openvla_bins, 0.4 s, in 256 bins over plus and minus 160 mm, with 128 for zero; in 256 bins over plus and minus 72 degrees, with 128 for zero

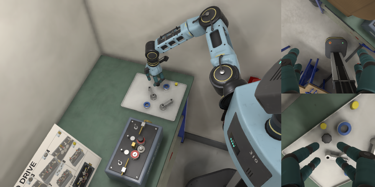R 76 -74 1339, 10 58 81, 56 64 -52, 34, tips 18 -25 131, 19 25 131, -19 24 131, -19 -25 131. L 103 384 651, 10 57 82, -25 -78 57, 112, tips 19 66 131, 19 -66 131, -19 -66 131, -19 66 131. Base. Camera 1978, -10 -57 -82

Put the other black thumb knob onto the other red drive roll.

128 128 130 128 128 128 78 128 128 128 128 128 128 128 128 128 128 128 128 128 128 128 128 128 128 255 128 128 128 128 128 128 128 128 128 128 128 128 128 128 128
